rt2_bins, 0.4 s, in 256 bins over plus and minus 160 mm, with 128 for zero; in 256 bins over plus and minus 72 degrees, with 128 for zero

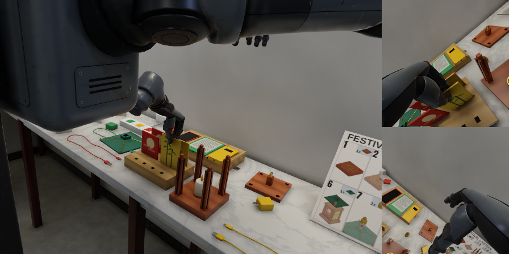R 545 -140 500, 0 0 -100, 100 -5 0, 96, tips 17 -13 122, 29 106 123, 6 107 125, -18 107 121. L 502 48 150, -1 0 -100, -99 13 1, 0, tips 17 -37 123, 24 -53 124, 6 -53 125, -13 -40 62. Base. Camera -208 -432 537, 81 47 -36, 53 -84 10

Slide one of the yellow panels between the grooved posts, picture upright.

0 105 64 104 128 128 112 0 128 128 128 128 128 128 128 128 128 128 128 128 124 114 168 128 127 106 255 128 128 128 128 128 128 128 128 128 128 127 125 128 128 128
